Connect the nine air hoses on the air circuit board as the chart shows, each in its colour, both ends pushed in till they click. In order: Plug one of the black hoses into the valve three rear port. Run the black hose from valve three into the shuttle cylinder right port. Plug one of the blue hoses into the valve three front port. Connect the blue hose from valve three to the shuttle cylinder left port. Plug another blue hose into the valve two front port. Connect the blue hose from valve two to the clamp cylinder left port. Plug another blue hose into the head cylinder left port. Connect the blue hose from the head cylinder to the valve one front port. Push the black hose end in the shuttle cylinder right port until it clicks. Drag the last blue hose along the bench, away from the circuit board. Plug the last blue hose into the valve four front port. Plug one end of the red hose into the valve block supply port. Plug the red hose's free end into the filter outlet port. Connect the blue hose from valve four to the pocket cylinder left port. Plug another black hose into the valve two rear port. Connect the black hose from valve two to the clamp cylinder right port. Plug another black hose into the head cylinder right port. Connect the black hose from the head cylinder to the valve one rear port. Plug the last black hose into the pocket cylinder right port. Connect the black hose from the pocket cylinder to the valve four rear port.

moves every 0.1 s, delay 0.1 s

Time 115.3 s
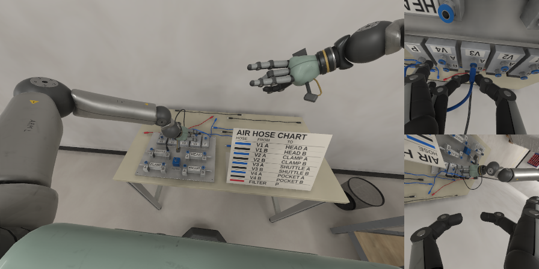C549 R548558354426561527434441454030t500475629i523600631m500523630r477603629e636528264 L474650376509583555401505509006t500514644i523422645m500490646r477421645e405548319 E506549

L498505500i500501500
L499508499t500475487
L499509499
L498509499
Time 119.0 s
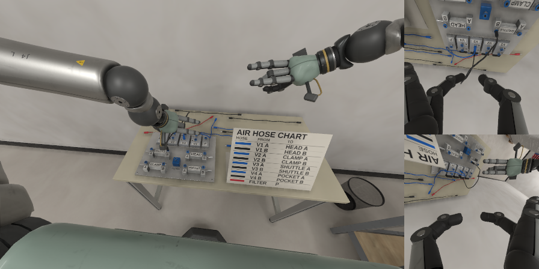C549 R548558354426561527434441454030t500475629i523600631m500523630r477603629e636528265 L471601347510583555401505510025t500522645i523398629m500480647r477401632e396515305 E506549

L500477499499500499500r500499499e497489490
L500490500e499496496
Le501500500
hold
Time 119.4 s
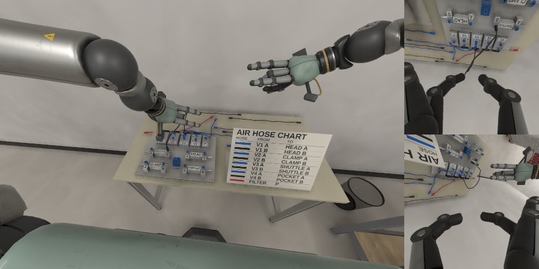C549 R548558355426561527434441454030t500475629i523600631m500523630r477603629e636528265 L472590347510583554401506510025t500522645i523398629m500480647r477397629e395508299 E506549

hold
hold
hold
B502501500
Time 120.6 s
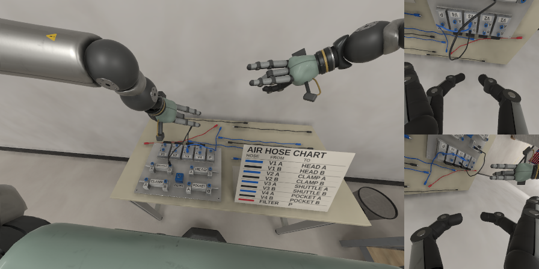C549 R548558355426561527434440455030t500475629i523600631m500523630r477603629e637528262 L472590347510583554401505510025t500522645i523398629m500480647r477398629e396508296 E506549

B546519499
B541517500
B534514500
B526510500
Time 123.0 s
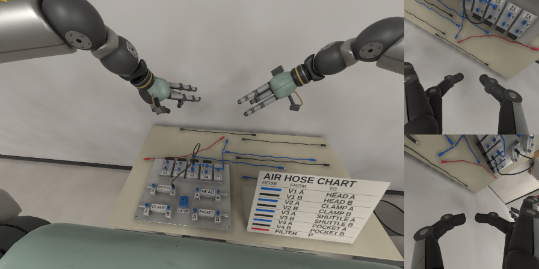C549 R547578361439575526443481420016t500481628i523597634m500514629r477601631e630525274 L473578352533588534411541479030t500524645i523398629m500477647r477398629e383515293 E506549

R497529510512481484500t500499501r500502498 L501480508486489481500e491509495
R497530509512481484500i500503497r500503497 L501480508486490481500
R498528509511480484500 L501480508486491481500
R498528509510480484500i500501499 L501480507486491481500
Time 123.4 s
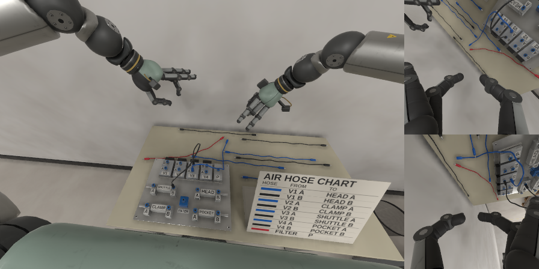C549 R546591366450584524467508406021t500480629i523602630m500519631r477600631e623521282 L474569355553582522430557456030t500525645i523398629m500477647r477398629e378519290 E506549

R498528509510479485500 L501480508486490481500
R498528509509478485500 L501480508486491481500
R498526509508478485500 L501482507488493483500
R498526509508479486500 L501487504492495487500
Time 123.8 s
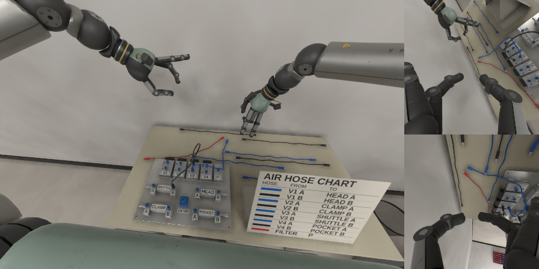C549 R546604371463590522503525403022t500480629i523603629m500519631r477600631e613519290 L475560359571568515455561435030t500525645i523398629m500477647r477398629e375526289 E506549

R498526508507478486500e475505521 L501492501495496492500
R499526508506477486500e477511521 L501495500498498496500
R499526508506477486500e476511520
R499526508505477486500e475512519
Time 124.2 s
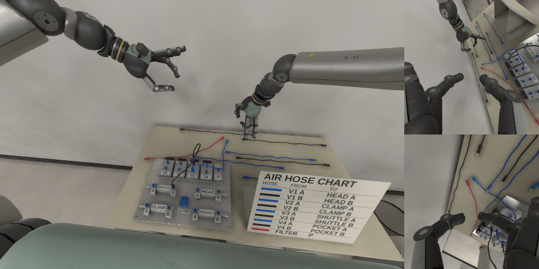C549 R545616375476595521540529413022t500480629i523603629m500519631r477600631e603520298 L475557360578561514464561429030t500525645i523398629m500477647r477398629e373530288 E506549

R498526508504477486500e475515519
R498525508504477487500e475515518
R498525508504476487500e476516516
R499524508503476487500e477520515
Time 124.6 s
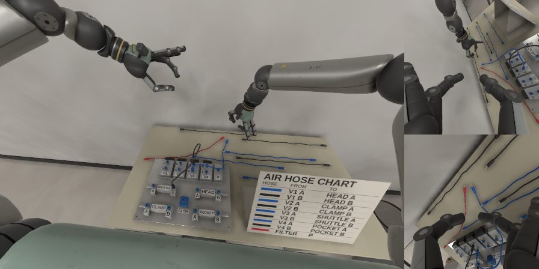C549 R544628379488597520573522435022t500480629i523603629m500519631r477600631e593526306 L475557360578561514464561429030t500525645i523398629m500477647r477398629e373530288 E506549

R498525507502476486500e475523515
R498525507502476486500e476523513
R499525507502476487500
R499526507501478489500
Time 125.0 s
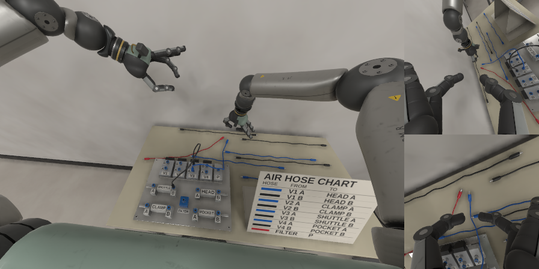C549 R543639383501598521594507467022t500480629i523603629m500519631r477600631e584534311 L475557360578561514464561429030t500525645i523398629m500477647r477398629e373530288 E506549

R499527506501481490500e480524508
R500529503501487493500e486526506
R501528501501493496500e491525504
R501521500e495520503
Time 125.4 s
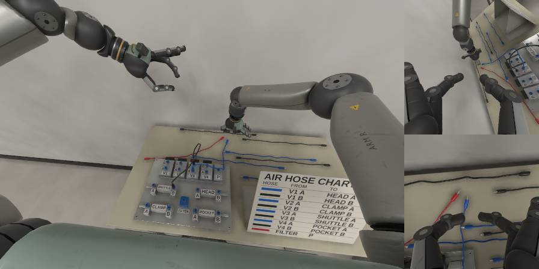C549 R543650385507597523599495490022t500480629i523603629m500519631r477600631e576542315 L475557360578561514464561429030t500525645i523398629m500477647r477398629e373530288 E506549

R501513499e496517501
R501505498500500500500
R501501498
hold
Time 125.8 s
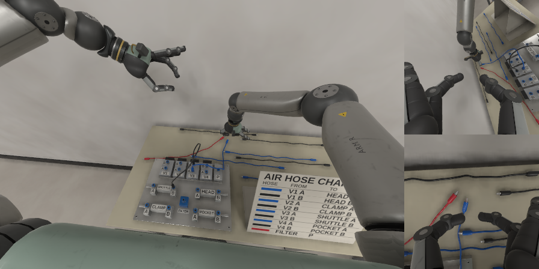C549 R543657385509597523599493492022t500480629i523603629m500519631r477600631e574549315 L475557360578561514464561429030t500525645i523398629m500477647r477398629e373530288 E506549

hold
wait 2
R502499499 L503499498
R503499499
L503499498
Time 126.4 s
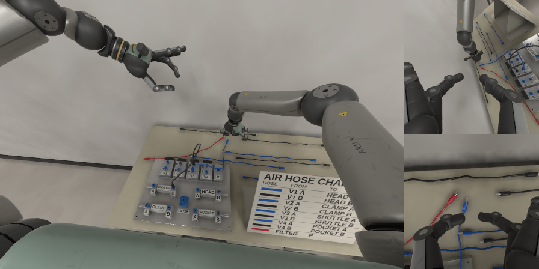C549 R543657386509597523599493492022t500480629i523603629m500519631r477600631e574549315 L476557360578561514464561429030t500525645i523398629m500477647r477398629e373530288 E506549

hold
hold
hold
R499504499500497500500t500498500m500502500
R497510499500493500500
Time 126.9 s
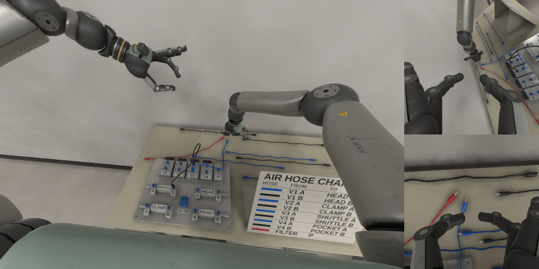C549 R544657386509597523599493492022t500480629i523603629m500519631r477600631e575549315 L476557360578561514464561429030t500525645i523398629m500477647r477398629e373530288 E506549

R495518500500488500500
R493523501500485501500e495521501
R494523501500487501500e496525500
R496521500501491500500
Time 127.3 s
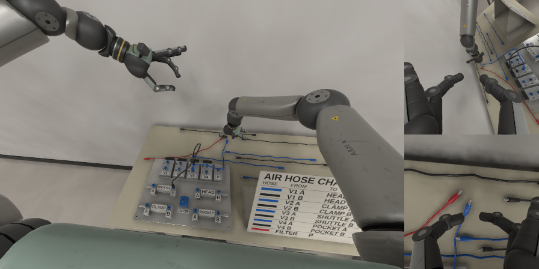C549 R541664386505597524599493508025t500478629i523603629m500521631r477600631e573554315 L476557360578561514464561429030t500525645i523398629m500477647r477398629e374530288 E506549

R498517499501495500500
R500514498
R500510499
R501506499t500503500m500498500r500502498
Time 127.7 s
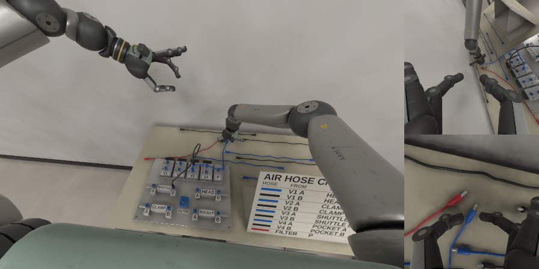C549 R540672387503597525598493517025t500478629i523603629m500521631r477600631e571561315 L476558360578561514464561429030t500525645i523398629m500477647r477398629e373530288 E506549

R501504498t500506500m500495500
Rm500495500
Rm500495500
Rm500495500
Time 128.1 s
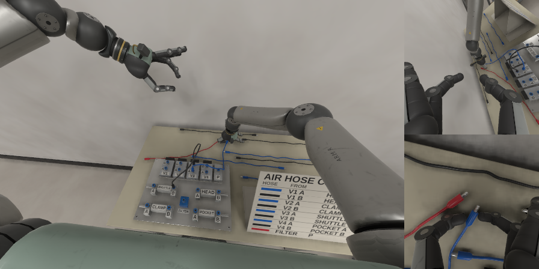C549 R539674387502597525598493517018t500482629i523603629m500517631r477600632e571562315 L476558360578561514464561429030t500525645i523398629m500477647r477398629e373530288 E506549

Rt500497501m500495500
Rt500500499m500496498
Rt500506496i500495504m500488492r500500499
Rt500513492i500494505m500481486r500497502
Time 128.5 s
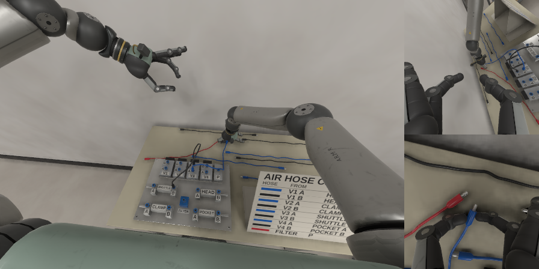C549 R540674387502597525598493517013t500482629i523603629m500513631r477600632e571562315 L476558360578561514464561429030t500525645i523398629m500477647r477398629e373530288 E506549

Rt500514492i500494505m500480486r500495504
R501499499t500511495i500494505m500484491r500494505
Rt500509497i500494505m500485492r500494505
Rt500510496i500493505m500483490r500494504
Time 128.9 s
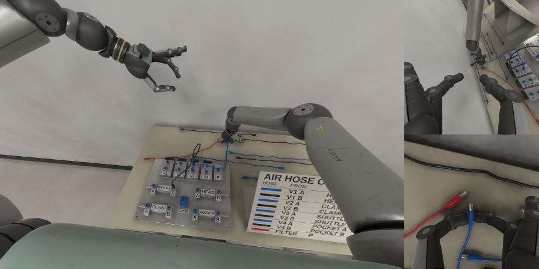C549 R540674387503597525598493517006t500486626i523596634m500510628r477596635e571562315 L476558360578561514464561429030t500525645i523398629m500477647r477398629e373530288 E506549

Rt500511494i500493504m500481487r500494504
Rt500512493i500494504m500479485
R500498498t500514492i500493504m500477484
R499494497i500493504r500496503
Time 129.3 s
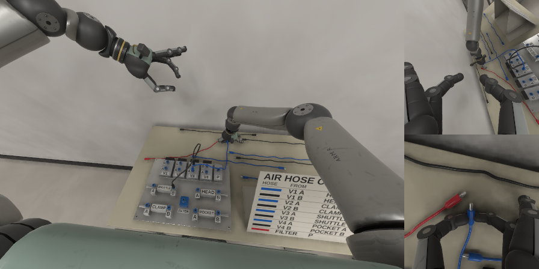C549 R540674387504597525598492517006t500487627i523588640m500510630r477593637e570562315 L476558360578561514464561429030t500525645i523398629m500477647r477398629e373530288 E506549

R499489494i500495503
R500483489t500512494i500496502m500479486
R500475482t500509496i500496502m500484490r500499500
R498470478501502501500t500505498m500489494
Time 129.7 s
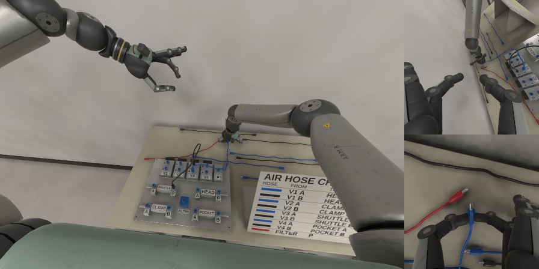C549 R540670384503597525598493517005t500487627i523582644m500510630r477588641e574558315 L476558360578561514464561429030t500525645i523398629m500477647r477398629e374530288 E506549

R498467476501504501500t500506497m500488493r500501499
R496466480503509501500t500508496m500485491
R494464487505516501500t500510494m500483488
R492465493507521502500t500511493m500480486
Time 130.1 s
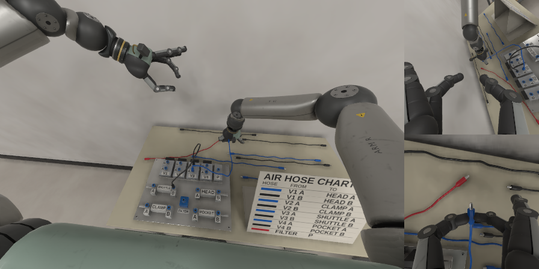C549 R538656376504596528599494510006t500487628i523579645m500510631r477583644e583547313 L476558360578561514464561429030t500525645i523398629m500477647r477398629e373530288 E506549

R491464497509524503500t500513492m500478484
R491464499511526504500t500514491m500477482
R491464499512526505500
R492464499514525506500m500477483
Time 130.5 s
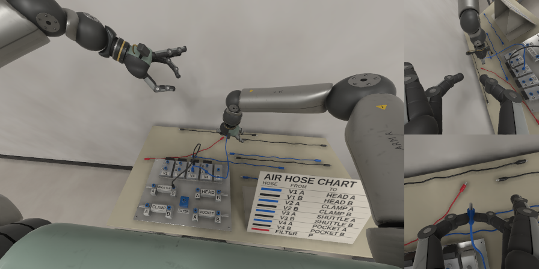C549 R534641374510592538597500475005t500487628i523579645m500510630r477583644e584541313 L476558360578561514464561429030t500525645i523398629m500477647r477398629e373530288 E506549

R492464499515524507500
R491465499515523509500e489480499
R491464499516522510500e484473498
R492464499517521511500e483469496 L501499499499499500500
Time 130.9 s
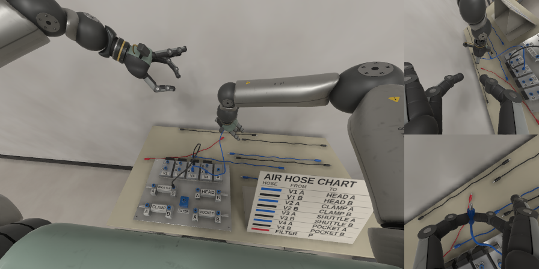C549 R530625375516584552581519444005t500487628i523579645m500510630r477583644e581534312 L476558360578561514464561429030t500525645i523398629m500477647r477398629e373530288 E506549

R492464498518520512500e482469495 L503498501497499500500
R493465498518518514500e482470493 L508498504493497501500
R493465499519516515500e482469491 L514498508487495502500
R493465499519515516500e485475492 L519497511482493502500
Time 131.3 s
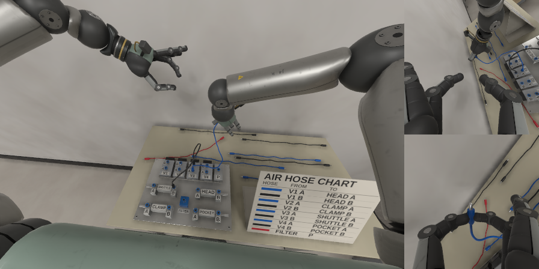C549 R527612375519574565559544433005t500487628i523579645m500510630r477583644e574520310 L477557361578562513465559427030t500525645i523398629m500477647r477398629e376529291 E506549

R493465499519513518500e485476491 L521496514479491502500
R493466499519511520500e487477490 L522496516477490503500
R493465499519510521500e487476488 L522496516476490503500
R493465498518508521500e491482489 L522497515477490502500
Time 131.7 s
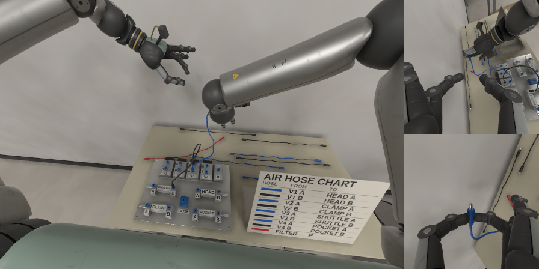C549 R523594375516555582526578443005t500487628i523579645m500510630r477583644e568509305 L485556368574567501475530408030t500525645i523398629m500477647r477398629e388523302 E506549

R492464498518506522500e499489493 L522497515477489502500
R492466498517504523500e501489493 L522498514477490503500
R494469499515502522500e497485490 L523499513479491503500
R495474499513500518500e498488492 L524503509483492502500
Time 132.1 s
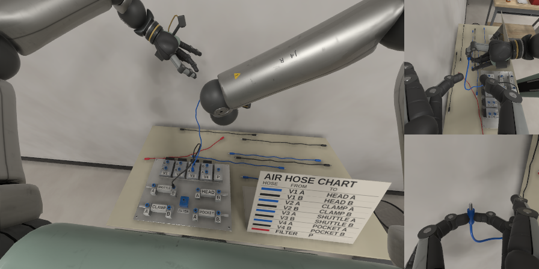C549 R519579375508537592493593463005t500487628i523579645m500510630r477583644e566501301 L494555375572568488489495401030t500525645i523398629m500477647r477398629e407518312 E506549

R497482498509500513500 L524509503488494501500
R498490498505500507500t500512492m500479484 L522515498494497501500
Rt500509495i500498500m500483489r500504497 L521518495
Rt500505497m500489493 L518515494
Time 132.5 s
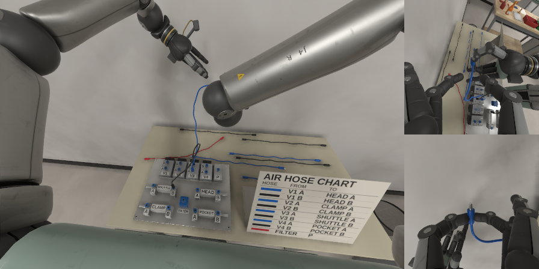C549 R517571375502525597473593476005t500487628i523579645m500510630r477583644e565498298 L503560377572567481498475403030t500525645i523398629m500477647r477398629e419519318 E506549

R501500498500500500500 L513511495
Rr500505497 L507506496
R501499498t500506497
hold
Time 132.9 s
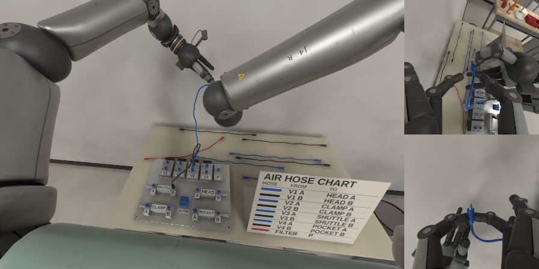C549 R517571375502525597473593477006t500487628i523577645m500510630r477583644e565498298 L509565376572567481498475403030t500525645i523398629m500477647r477398629e419524319 E506549

L501499498
hold
B498501500
B490503500
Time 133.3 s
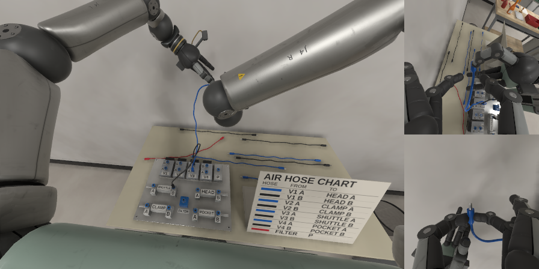C549 R517571375502525597473593477006t500486628i523577645m500510630r477586642e565498298 L509565376572567482498475403030t500525645i523398629m500477647r477398629e419524319 E506549

B478506500
B466509500
B456512500
B448515500
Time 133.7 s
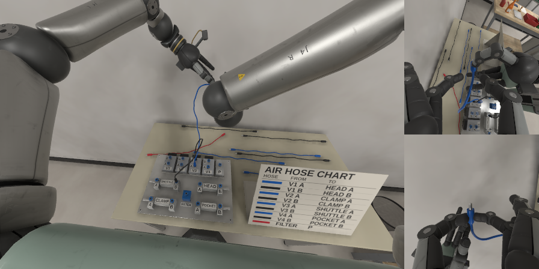C549 R517571374502525597473593476006t500486628i523577645m500510630r477586642e565498298 L509565375572567481498475403030t500525645i523398629m500477647r477398629e419524319 E506549

B443517500
B440517500
B437517500
B439517499
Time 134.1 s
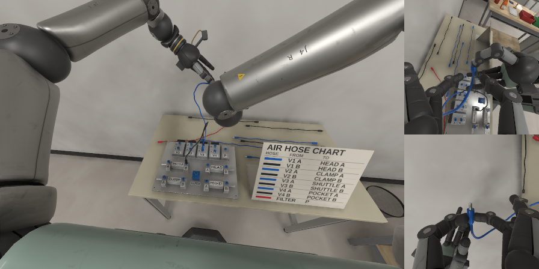C549 R517571375502525597473593477006t500486628i523577645m500510630r477586642e567498301 L509565376572567482498476403030t500525645i523398629m500477647r477398629e420524323 E506549

B441517499
B447515500
B453513500
B463511500
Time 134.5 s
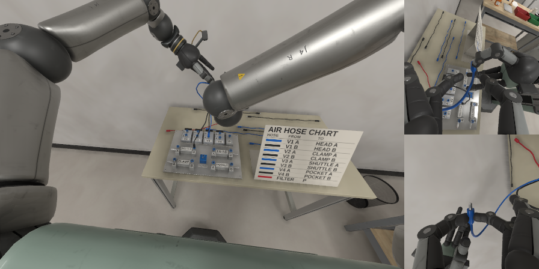C549 R517570376502525597473593477006t500486628i523577645m500510630r477586642e567498302 L509564376572567482498476403030t500525645i523398629m500477647r477398629e421524323 E506549

B474508500
B485504500
hold
hold
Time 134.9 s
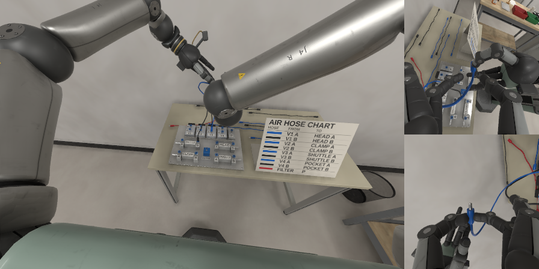C549 R517571376502525597473593477006t500486628i523577645m500510630r477586642e566499300 L510565377572567482498476403030t500525645i523398629m500477647r477398629e421524321 E506549

hold
hold
hold
L499497494500500500500
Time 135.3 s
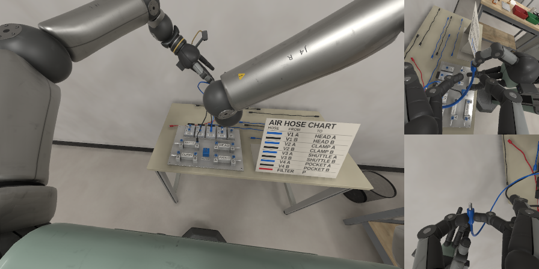C549 R517571375502525597473593476006t500486628i523577645m500510630r477586642e565498297 L509565376572567481498475403030t500525645i523398629m500477647r477398629e419524319 E506549

hold
hold
L502501500
hold
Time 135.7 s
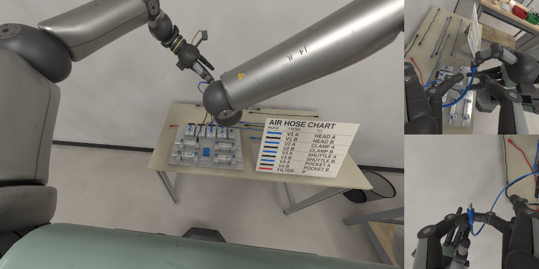C549 R517571375502525597473593477006t500486628i523577645m500510630r477586642e565498298 L509565376572567481498475403030t500525645i523398629m500477647r477398629e419524320 E506549

L500499497
hold
L502500497
L506502497
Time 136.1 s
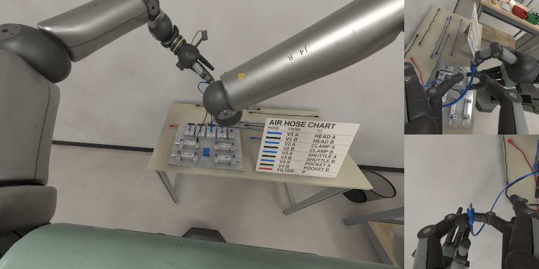C549 R517571375502525597473593477006t500486628i523577645m500510630r477586642e565498298 L509565376572567481498475403030t500525645i523398629m500477647r477398629e419524319 E506549

L510504497
L512506496
L512507496
L510506496
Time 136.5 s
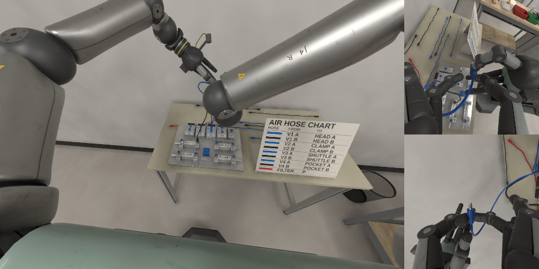C549 R517571375502525597473593477006t500486628i523577645m500510630r477586642e565498298 L512567375572567481498475403030t500525645i523398629m500477647r477398629e420525320 E506549

L507505496
L505503497e507507504
Le507505503
L501501498
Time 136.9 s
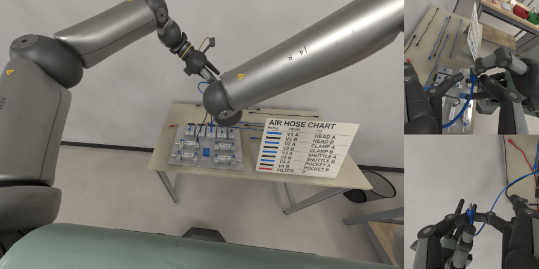C549 R517571375502525597473593477006t500486628i523577645m500510630r477586642e565498298 L516569374572567481498475403030t500525645i523398629m500477647r477398629e422528321 E506549

hold
Lt500498500m500502500
Lt500495500m500505500
hold
Lt500495500m500505500
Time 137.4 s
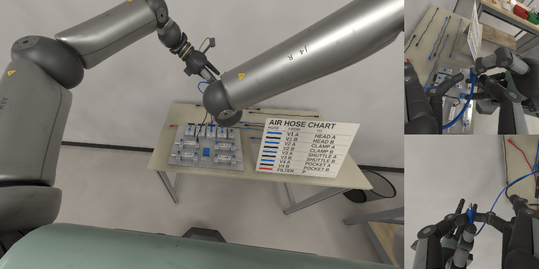C549 R517571375502525597473593477006t500486628i523577645m500510630r477586642e565498298 L516569374572567481498475403027t500523645i523398629m500478647r477398629e422529321 E506549

Lt500495500m500505500
Lt500495500m500505500
Lt500495500m500505500
Lt500500499m500506500
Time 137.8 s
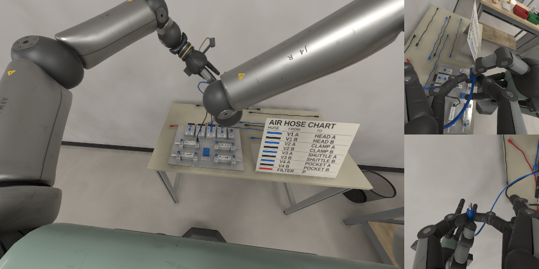C549 R517571375502525597473593477006t500486628i523577645m500510630r477586642e565498298 L516569374572567481498475403016t500518645i523398629m500484647r477398629e422529321 E506549

Lt500501500m500506500
Lm500506500
Lt500497499m500503498
Lt500492497i500502502m500509495r500504503
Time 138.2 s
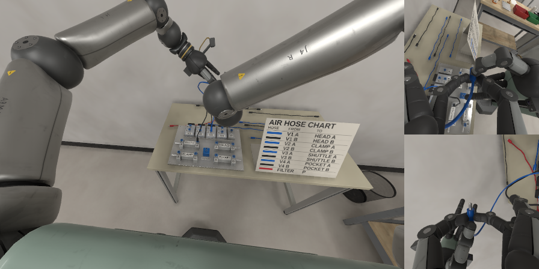C549 R517571375502525597473593476006t500486628i523577645m500510630r477586642e565498298 L516569374572567481498475403012t500519645i523398629m500489647r477398629e422529321 E506549

Lt500490496i500506505m500510494r500506505
Lt500491497i500508506r500506505
Li500507506m500510496r500506505
Li500506505r500506505
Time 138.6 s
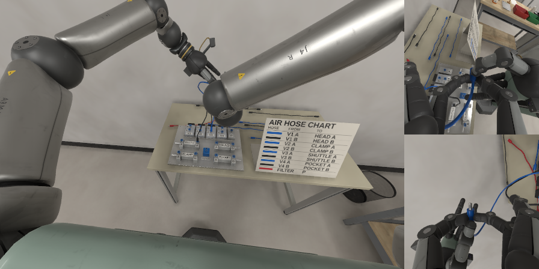C549 R517570375502525597473593477006t500486628i523577645m500510630r477586642e565498298 L516569374572567481498475403009t500517644i523402634m500490646r477402633e422529321 E506549

Li500507505r500507505
L500498498r500507504
L499498498r500506504
Lr500507504
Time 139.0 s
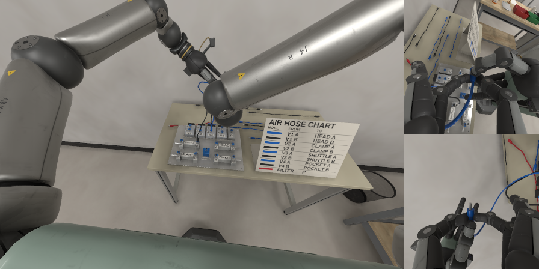C549 R517571375502525597473593477006t500486628i523577645m500510630r477586642e565498298 L516569374572567481498475403009t500516644i523412641m500490646r477410639e422529321 E506549

Rt500508496i500501500m500486491r500503498 Lr500507504
Rt500509495m500484489 L500499498t500491497m500513494r500505503
Rt500511494m500482488 Lt500493498m500511496r500504502
Rt500506497m500489494r500501499 Lr500503501
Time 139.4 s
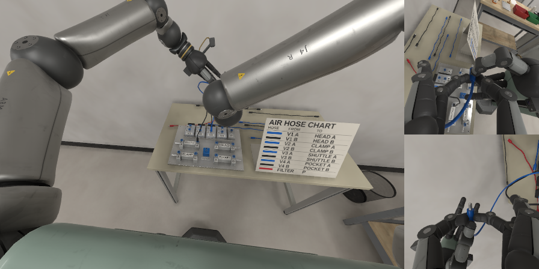C549 R517570375502525597473593476006t500486628i523578645m500510630r477586642e565498298 L516569374572567481498475403008t500516645i523416643m500490646r477417643e421529321 E506549

Rt500501500i500499500m500499500r500499500 Lt500493497r500502501
Rt500499500m500501500 Lr500502501
Rt500499500r500502499 Lm500511495r500502501
Rt500499499m500501499
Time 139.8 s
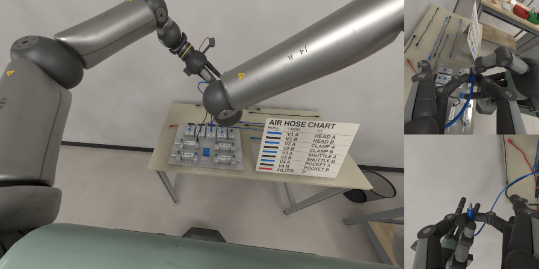C549 R517571375502525597473593476008t500486629i523577645m500511631r477582644e565498298 L516569374572567482498475403008t500516645i523416643m500490647r477420644e421529321 E506549

Rt500499499
Rt500495500i500502499m500505500r500504498
Rt500490502i500513493m500510500r500507495
Rt500487501i500517491m500512500r500512491
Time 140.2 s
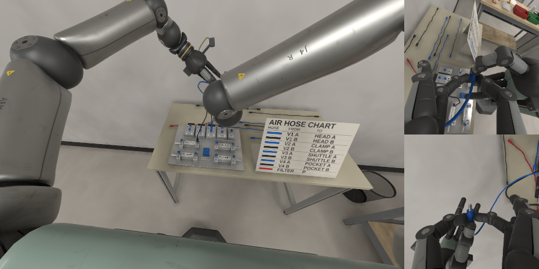C549 R517571375502525597473593476011t500484628i523577645m500512630r477586642e565498298 L515569374572567481498475403008t500516644i523416643m500490647r477422645e421529321 E506549

Rt500493501m500508500r500510493
Rt500498499i500514491r500509493
Ri500510492r500512491
Rt500501500r500509493
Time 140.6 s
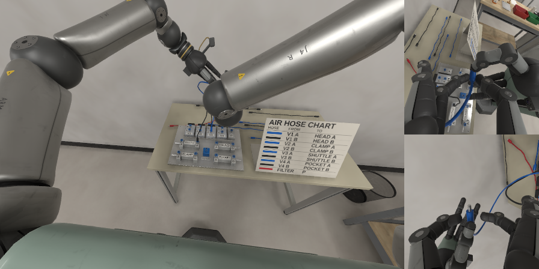C549 R517571375502525597473593477031t500474629i523595636m500523631r477593637e565498298 L515569374572567481498475403008t500516644i523416643m500490647r477422645e421529321 E506549

Ri500503497r500508493
Ri500504496
Ri500504496
hold
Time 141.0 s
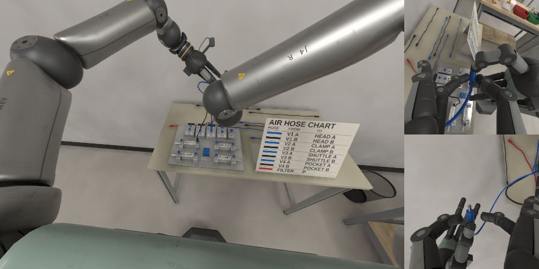C549 R517571375502525597473593477030t500475629i523598633m500523631r477601630e565498298 L515569374572567481498475403008t500516644i523416643m500490647r477422645e421529321 E506549

R501499498
R503500498
R507501497
R514502495i500504496
